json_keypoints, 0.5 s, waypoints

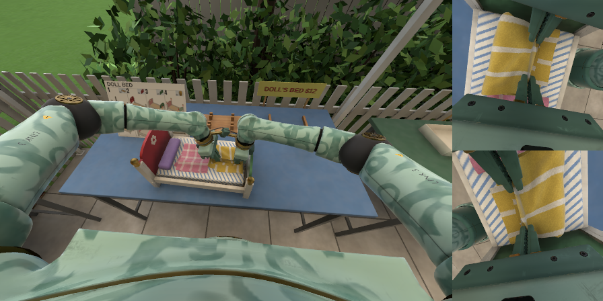R 455 -16 926, 1 13 -99, 100 -8 0, 3. L 459 71 928, -3 -32 -95, -100 7 1, 4. Base. Head 4 54. Camera 104 6 1484, 58 4 -81, 8 -100 0
{"right": {"points": [454.2, -31.8, 1044.9, 443.3, -15.1, 926.0, 466.6, -16.9, 925.9]}, "left": {"points": [462.3, 109.7, 1041.9, 447.0, 71.7, 928.4, 471.0, 70.2, 928.3]}, "base": [0.0, 0.0, 0.000], "head": [0.077, 0.949]}

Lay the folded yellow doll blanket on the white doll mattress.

{"right": {"points": [452.4, -32.1, 1028.4, 430.4, -15.4, 909.3, 477.5, -19.0, 909.4]}, "left": {"points": [461.0, 110.8, 1024.8, 434.2, 74.0, 911.4, 480.6, 70.9, 910.9]}}
